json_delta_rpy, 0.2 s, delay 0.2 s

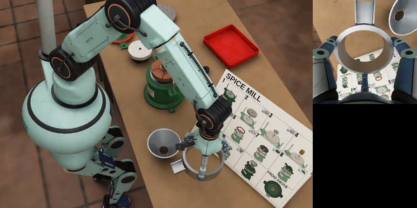R 278 -406 177, 0 1 -100, 50 86 1, 126, tips 0 -74 147, 60 35 147, -61 35 147. Base. Camera -63 -894 1275, 20 54 -82, 94 -34 0

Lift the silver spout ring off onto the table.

{"arm": {"position": {"x": -0.6, "y": -8.7, "z": -43.2}, "grip": 0.78}}
